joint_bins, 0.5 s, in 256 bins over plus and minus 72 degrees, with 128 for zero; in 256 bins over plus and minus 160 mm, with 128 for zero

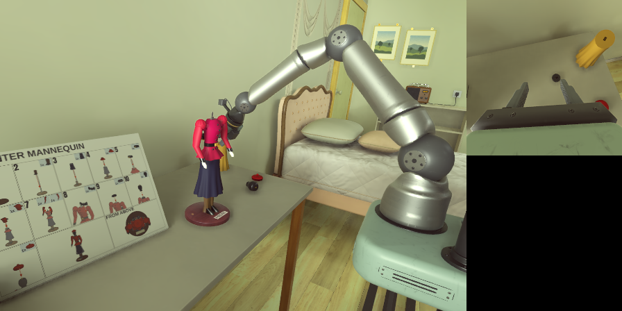R joints 24 41 20 92 -45 16 -144, 725 -113 178, 58 -9 -81, -15 -99 1, 66. Torso joints 469. Base. Camera 82 854 487, 48 -83 -29, -85 -52 7

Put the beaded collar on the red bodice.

88 152 62 129 148 68 140 153 128 128 128 128
